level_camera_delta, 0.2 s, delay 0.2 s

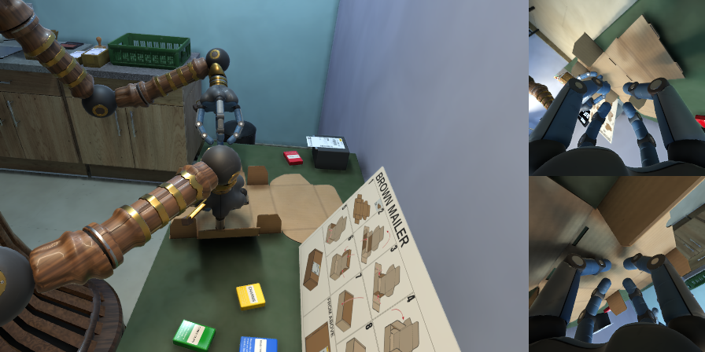R -86 620 769, -8 83 55, -11 -56 82, 38, tips 0 -28 178, 30 0 179, 0 30 179, -30 0 179. L -106 536 1005, 11 67 -73, -9 74 67, 39, tips 0 29 179, 30 0 179, 0 -30 179, -30 0 179. Base. Camera 1453, 4 55 83, 100 -6 0

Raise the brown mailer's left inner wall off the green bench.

R499506501500500500520t500481507i500500500m500500500r500500500 L492540557499500500501t500501500i499500500m500500500r501500500 B500500500
